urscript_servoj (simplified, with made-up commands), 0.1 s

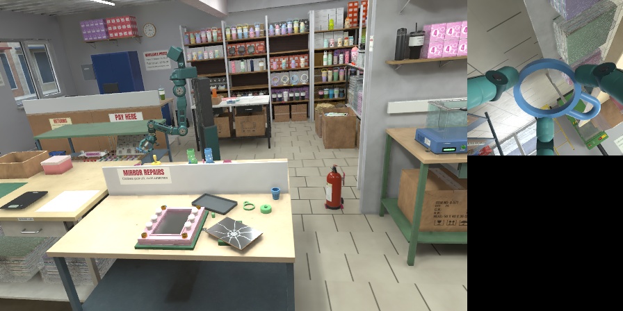R joints 13 -1 118 -8 -112 -20, 452 -91 60, 68 -8 -73, 73 14 66, 59, tips 0 -36 152, 34 20 152, -33 19 152. Torso joints 747. Base. Camera 699 2450 827, -37 -86 -35, -90 42 -9
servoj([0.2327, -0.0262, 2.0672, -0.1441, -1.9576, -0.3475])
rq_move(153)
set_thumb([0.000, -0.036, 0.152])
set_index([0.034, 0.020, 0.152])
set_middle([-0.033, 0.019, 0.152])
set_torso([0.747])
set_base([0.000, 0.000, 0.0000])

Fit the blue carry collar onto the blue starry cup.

servoj([0.0407, -0.0724, 2.1586, -0.0650, -1.9532, -0.0200])
rq_move(178)
set_thumb([0.000, -0.025, 0.149])
set_index([0.021, 0.012, 0.149])
set_middle([-0.020, 0.010, 0.148])
set_base([0.000, 0.000, 0.0003])
